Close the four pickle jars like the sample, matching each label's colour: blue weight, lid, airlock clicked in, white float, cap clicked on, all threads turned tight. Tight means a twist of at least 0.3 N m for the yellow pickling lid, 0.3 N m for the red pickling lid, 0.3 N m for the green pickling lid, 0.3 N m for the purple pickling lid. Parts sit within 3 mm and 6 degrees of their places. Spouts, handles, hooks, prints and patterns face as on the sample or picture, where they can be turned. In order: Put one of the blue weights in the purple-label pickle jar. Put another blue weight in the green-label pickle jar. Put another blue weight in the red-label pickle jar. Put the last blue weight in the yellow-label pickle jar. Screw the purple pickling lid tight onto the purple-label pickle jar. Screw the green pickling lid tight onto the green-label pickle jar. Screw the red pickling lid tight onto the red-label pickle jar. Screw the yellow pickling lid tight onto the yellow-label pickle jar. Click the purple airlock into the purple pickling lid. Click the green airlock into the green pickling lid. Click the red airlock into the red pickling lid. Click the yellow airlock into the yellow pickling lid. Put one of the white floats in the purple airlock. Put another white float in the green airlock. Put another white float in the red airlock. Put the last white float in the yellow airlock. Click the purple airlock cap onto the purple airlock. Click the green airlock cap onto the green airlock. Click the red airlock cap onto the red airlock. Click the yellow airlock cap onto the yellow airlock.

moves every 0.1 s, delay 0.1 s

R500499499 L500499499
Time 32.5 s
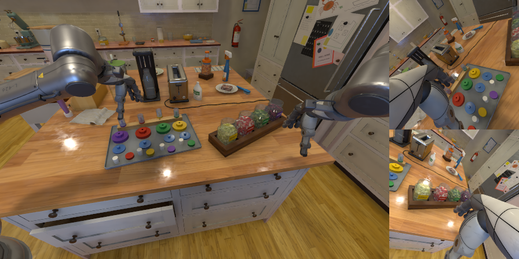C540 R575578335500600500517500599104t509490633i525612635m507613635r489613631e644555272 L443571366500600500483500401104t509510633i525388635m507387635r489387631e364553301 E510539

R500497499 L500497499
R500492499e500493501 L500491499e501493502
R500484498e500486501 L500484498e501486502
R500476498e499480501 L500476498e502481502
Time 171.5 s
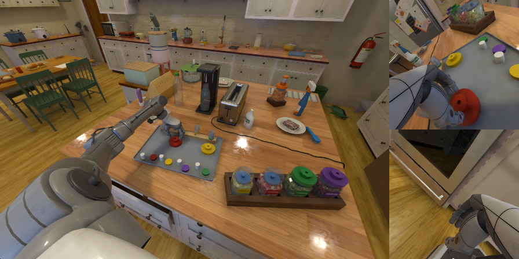C540 R555783167500600500478500402030t515528634i525574635m506574635r489574631e570650187 L469660419500600499400500509045t514480634i525419636m507419635r489456571e418601343 E535540

hold
hold
hold
Lt501496500i500505500m500503500
Lt501495500i500506500m500504500
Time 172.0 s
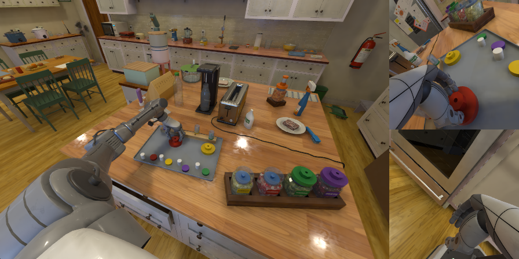C540 R555783167500600500478500403030t515528634i525574635m506574635r489574631e570650187 L469663419500600500400500509045t514480634i525419636m507419635r489456571e419602343 E535540

Lt501495500i500506500m500504500
Lt501496500i500506500m500504500
Lt500501500i500501500m500504501
Lm500504500
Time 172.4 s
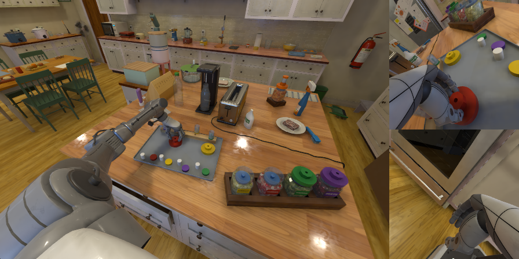C540 R555783167500600500478500403030t515528634i525574635m506574635r489574631e570650187 L469663419500600500400500509036t514476634i526424636m507423635r489456571e419602343 E535540

Lm500505500
L500499499t501491499i500506499m500503499
Lt502477495i499512497m499508497r500500497
Lt502477494i499512497
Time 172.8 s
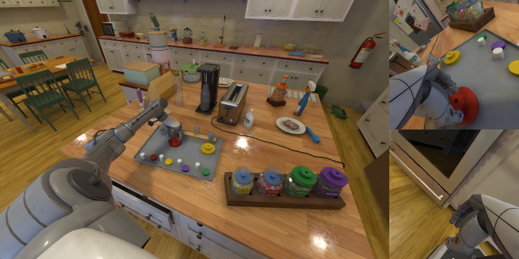C540 R555783167500600500478500403030t515528634i525574635m506574635r489574631e570650187 L468663419500600500400500509035t514477634i526426636m507427636r489456571e419602343 E535540

L500493498t502475493i498513496m499510496r500500497
L500483498t502472491i498515495m500512495r500500497
L500469499500498500500t503471491i497517495m500513495r500500497
L500456499500495500500t502471490r500500497
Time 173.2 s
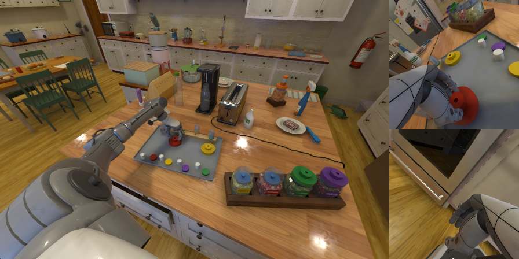C540 R555783167500600500478500403030t515528634i525574635m506574635r489574631e570650187 L468660419500600500400500509031t515474634i526426635m506427635r489456568e418601343 E535540

L507450493500491500500t502471490r500500497
L521452482500487500500t503467488i498519494m500514494r500499497
L536461472500485499500t503464486i498521493m499516493r500499497
L546471465500485499500t504460484i497523492m499518492r500499497
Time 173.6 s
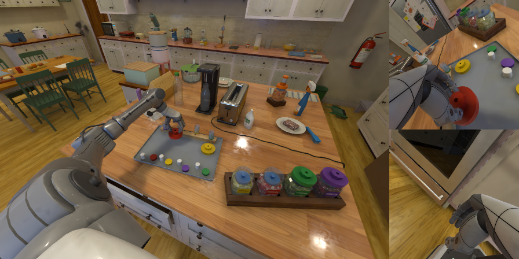C540 R556783167500600500478500403030t515528634i525574635m506574635r489574631e570650187 L472642417499600500400500497031t515474634i526426635m507427635r489456564e410597341 E535540

L551479461500485499500t504461484r500499498
L553482460499485499500t504461484e507516495
L553483460499485499500t504461484r499498499e515518498
L553481460500484500500t504461484e522518501
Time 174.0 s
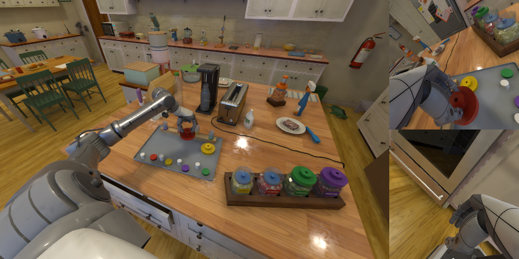C540 R555783168500600500478500403030t515528634i525574635m506574635r489574631e570650187 L492632403500600500403500476030t515473634i526426635m506428635r489455561e408601338 E535540

L553481460500484500500t504461484
L553482460500485499500t504461484
L553482460500485499500t503461484
L553481460499485499500t503461484
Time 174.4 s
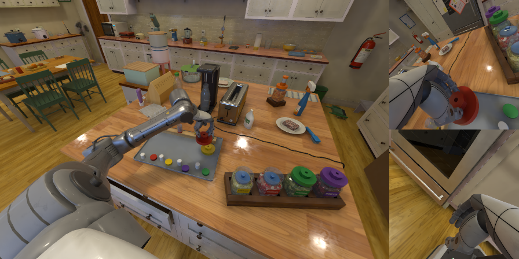C540 R555783168500600500478500403030t515528634i525574635m506574635r489574631e569650187 L513626387500600501411500455030t515473634i526426635m506428635r488453560e419608339 E535540

L553481460499485500500t503461484
L553483460500485500500t503461484m500517493
L553484459500485500500t503461484
L553484459500485500500t503461484
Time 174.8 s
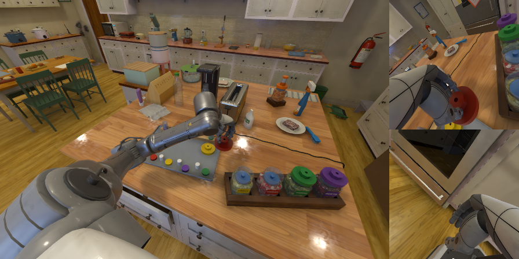C540 R555783168500600500478500402030t515528634i525574635m506574635r489574631e569650187 L535619372500600500422500437030t515473634i526426635m506428635r488453560e440613343 E535540

L553484459500485500500t503461484
L552485460500485500500t503461484i496524492
L552486460500485500500t503461484
L552485460500485500500t503461484e565476500
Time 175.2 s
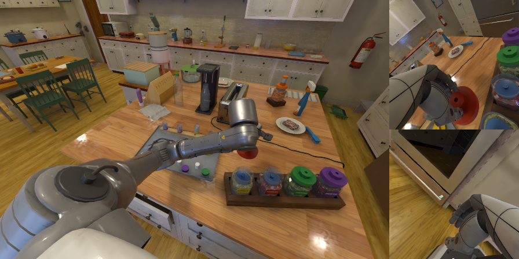C540 R555784168500600500478500403030t515528634i525574635m506574635r489574631e569650187 L556613356500600500438500422030t515473634i526426635m506428635r488453560e469613343 E535540

L548487462500486500500t503461484e550453515
L541491469500488500500t503461484e538444520
L529499477500492499500t502461484e526456514
L516509487t502461484e511474509
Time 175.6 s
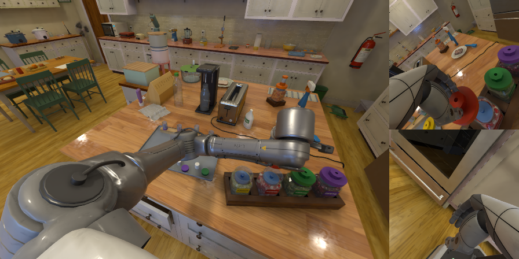C540 R555784168500600500478500402030t515528634i525574635m506574635r489574631e568650188 L576608341499600501455500411030t515473634i525426636m506428635r488453560e491598347 E535540

L506512494t502461484e501487506
Lt502461484
Lt502461484
L497499500499500500500t500468489i498520494m500514495
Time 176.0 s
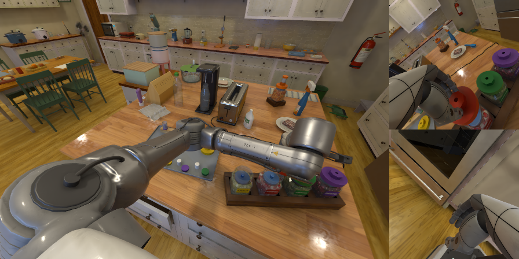C540 R555783168500600500478500402030t515528634i525574635m506574635r489574631e569650187 L582611337500600501458501409030t515473634i525426636m506428635r488453560e495591349 E535540

L498499500t499473491i498518495m500511496
Lt499472491
L497509501t499472491e494497504
L493526502t499472491e485490511
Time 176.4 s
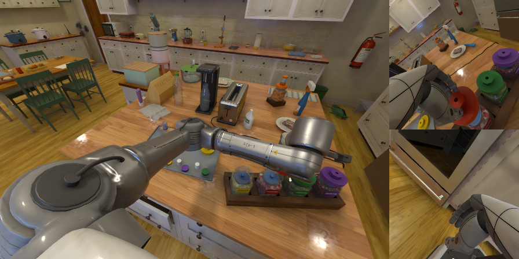C540 R555783168500600500478500403030t515528634i525574635m506574635r489574631e569650187 L581611337500600500458500409031t515473634i526426636m506427635r488453560e494591349 E535540

L491536503t499472491e482491512
L493532502t500468489i497520494m500513495e486501506
L496523501t500464486i497522492m500515494e493507500
L499515499t500465487i497521493
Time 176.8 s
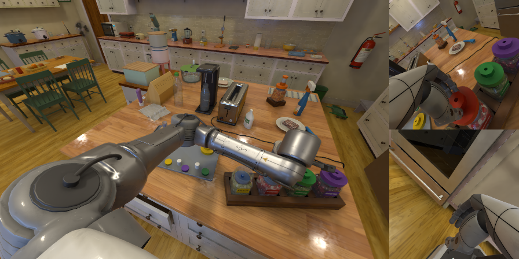C540 R555783168500600500478500403030t515528634i525574635m506574635r489574631e569650187 L580623338500600500458500409031t515473634i526426636m506428635r488453560e489589352 E535540

L499510499t499472491i498518495m500511496
L499508499t499472491
L498505499t499472491
Lt499470490i497519494m500512496
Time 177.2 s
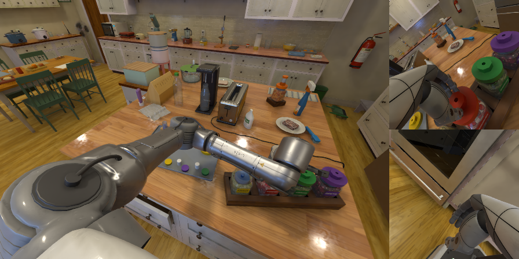C540 R555783168500600500478500403030t515528634i525574635m506574635r489574631e569650187 L579629339500600500458500409031t515473634i526426636m506428635r488453560e488591351 E535540

L499501498t500467488i497521493m500514495
Lt500463486i496523492m500516494
Lt501461484i496524491m500517493
L499501498499511500500t501461484
L499500498499531500500t501461484
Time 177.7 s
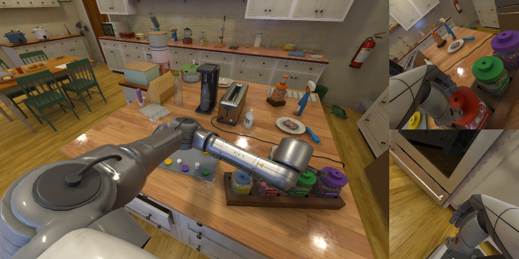C540 R555783168500600500478500403030t515528634i525574635m506574635r489574631e569650187 L579629339500600500457500410030t515473634i525426635m507428635r488453560e488592351 E535540

L499500499500547500500t500461485i497524492e462480520
L499500499500553500500t500461484
L499500499499553500500t500461484
L499500498499553499500t500461484
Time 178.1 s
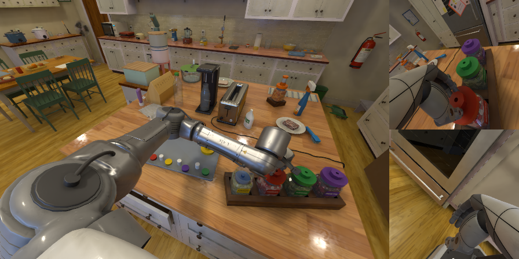C540 R555783167500600500478500403030t515528634i525574635m506574635r489574631e569650187 L580629339499600501412500453030t515473634i526426635m507428635r488453560e476585357 E535540

L499500498499553499500t500461484
L498500499499552500500t500461484
L499501500499551500500t500461485
L499501500499550500500t500461485
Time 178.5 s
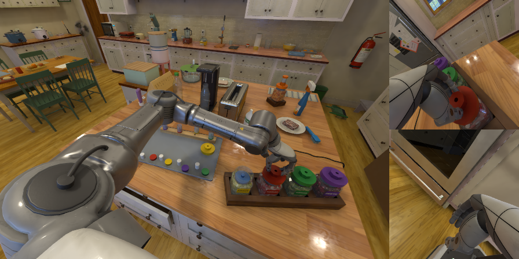C540 R555783167500600500478500402030t515528634i525574635m506574635r489574631e569650187 L580629339499600501403499524030t515473634i526426635m507427635r488453560e470571362 E535540

L499501498499549500500t500461485
L499500498499551500500t500461485
L498500498500553500500t500461484
L498500497500554500500t500461484
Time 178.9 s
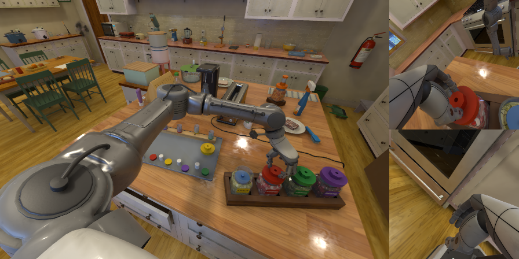C540 R555783168500600500478500403030t515528634i525574635m506574635r489574631e569650187 L580629339500600500442500581030t515473634i526426635m507428635r488453560e480565361 E535540

L499500498500553501500t500461484
L499500498500553501500t500461484e558499474
L499500498501553501500t500461484
L498500498501553501500t500461484m499516494
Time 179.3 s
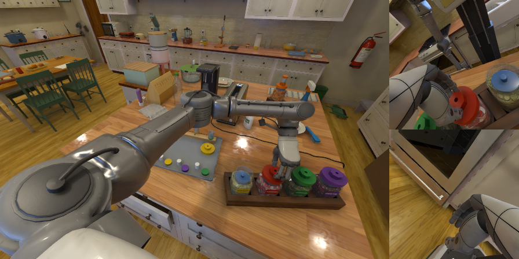C540 R555784167500600500478500402030t515528634i525574635m506574635r489574631e569650187 L580629338501600499513501599030t515473634i526426635m507428635r488453560e499568354 E535540

L497500499501547501500t500461484e542491473
L497499499501529501500t500461484
Lt500461484
Lt500461484
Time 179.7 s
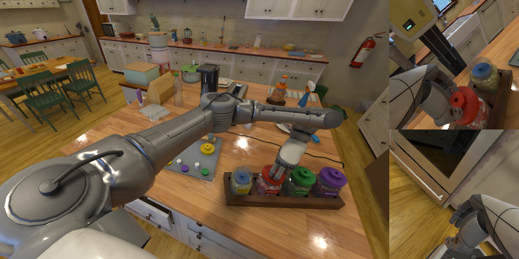C540 R554784168500600501478500403030t515528634i525574635m506574635r489574631e568650188 L580630338500600499561500579030t515473634i526426635m507428635r488453560e514565345 E535540

Lt500461484
Lt499473491i498516495m500511496
L498499500501501500500t499494499i500504499m500503499e504495498
L498498500500502500500t500501500i500499500m500499500e504493498
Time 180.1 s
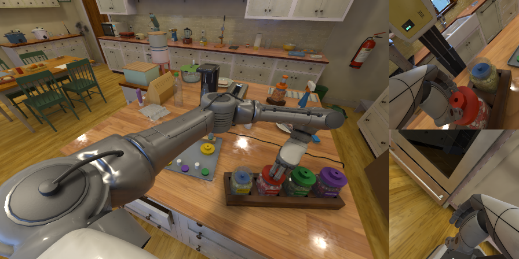C540 R555784167500600500478500402030t515528634i525574635m506574635r489574631e568650187 L580630338500600499562500579031t515474634i526426635m507428635r488453560e515565344 E535540

Re502500499 L498498500e504495498
Li499499500m500499500e503498498
L498498500501498500500t500500499i500499500m500499500
L498498500501491500500t500502500i500496500m500496500e496495503
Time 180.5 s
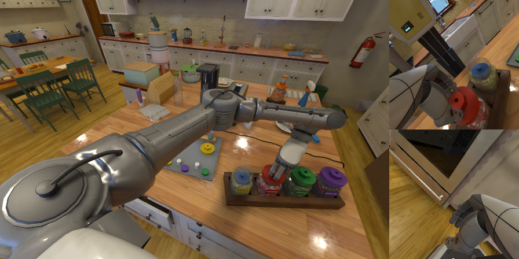C540 R554783168500600500478500403030t515528634i525574635m506574635r489574631e569650187 L580629338500600499563501578035t514476634i526424635m507426635r488453560e516562344 E535540

L498497500500472500500t499506500i500493500m500492500r500502504
L498498501500455500500t499508500i500492500m500491500r501503507
L497499501500446499500t499505500i500495500r501503507
L497499501500444499500t500501500i500499500r500501506
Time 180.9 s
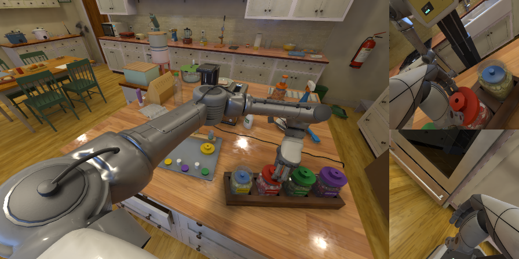C540 R554783168500600501478500403030t515528634i525574635m506574635r489574631e569650187 L580629338499600501524500597049t513483634i526417636m507418635r489456565e509561350 E535540

L497499501499444499500r500500504e445496526
Re499500501 L498499500499444499500r500500503
L498499500499445499500
L498498499500447498500
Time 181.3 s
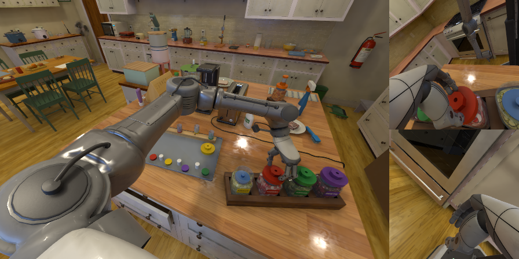C540 R555783167500600500478500402030t515528634i525574635m506574635r489574631e569650186 L580629339499600501448499586050t513482634i526417636m507416635r489456570e488559359 E535540

L498499499500453498500r500500501
L498498498499459498500e479488505
L499499496499460499500e478523503
Re500500502 L499500496500455499500e477559500
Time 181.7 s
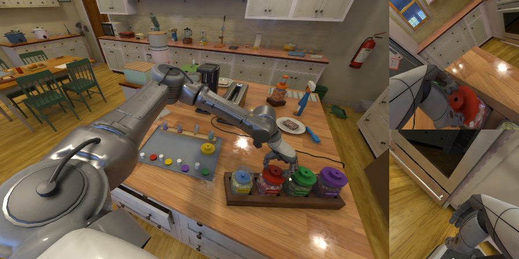C540 R555783168500600500478500403030t515528634i525574635m506574635r489574631e569650187 L580629339499600500407499538050t513482634i526417636m507416635r489456571e476550363 E535540

L499500498501449498500e485565496
L499499500501445498500
L500497499501444498500
L501499498501444499500
